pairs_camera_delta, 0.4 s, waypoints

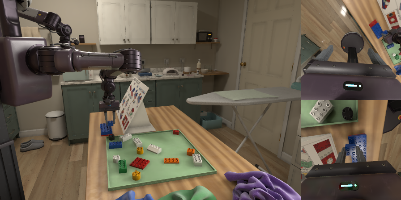R -230 126 1164, 1 96 26, -98 7 -21, 30. L -487 -194 1201, 1 96 27, 87 13 -48, 110. Base. Camera 497, -1 -96 -27

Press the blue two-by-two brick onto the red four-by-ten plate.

R: position x=-44 y=-20 z=+78 rotation rx=+0.2 ry=-2.1 rz=-0.8 grip=-9 | L: position x=-1 y=+0 z=+0 rotation rx=+0.0 ry=+0.0 rz=-0.1 | base forward=+0 left=+0 turn_left=+0.0
